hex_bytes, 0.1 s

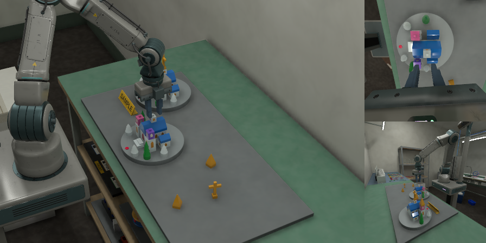R -93 1060 1436, 0 100 0, 86 0 51, 26. Base. Camera 2052, 0 61 79, 100 0 0

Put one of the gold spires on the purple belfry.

6F17A18267FF7FF72E9DE800800800
